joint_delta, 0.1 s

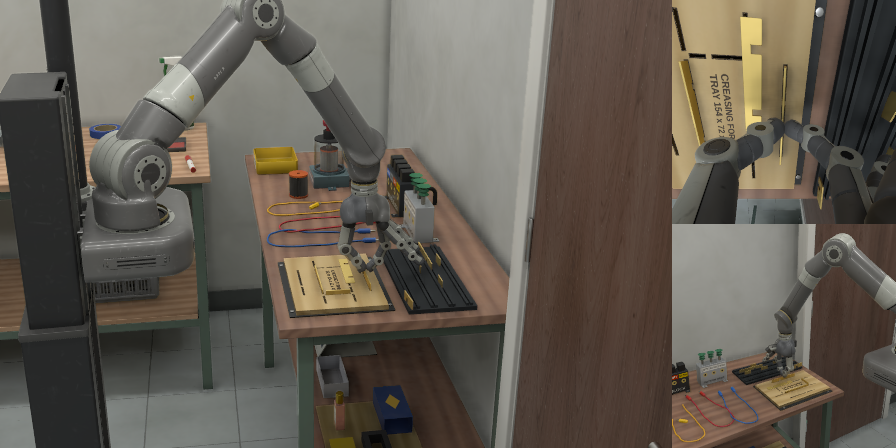R joints -34 45 -14 104 8 36 3, 566 213 40, 4 0 -100, 100 -5 4, 0, tips 0 -11 176, 30 125 157, 0 10 178, -30 120 161. Torso joints 806. Base. Camera 113 -1625 911, 19 91 -38, 98 -20 1

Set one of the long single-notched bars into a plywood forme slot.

R503507503499503493500501t500504498i500495504m500493497r500501500 B500500500
